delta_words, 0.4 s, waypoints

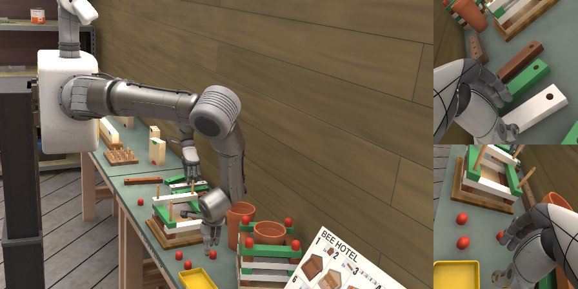R 24 813 1341, 0 100 0, 8 0 100, 41, tips 14 22 134, 25 79 135, 7 79 135, -11 80 132. L -74 877 2025, 0 100 0, -41 0 91, 36, tips 14 -25 134, 25 -77 136, 6 -77 135, -12 -77 132. Camera 926, 2 33 94, 100 -7 0

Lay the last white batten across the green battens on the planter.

R right 0 close 1t500500500i500500500m500500500 L left 1 down 18 away 2 tipaway 0 close 1t500500500i500501500m500500500r500500500
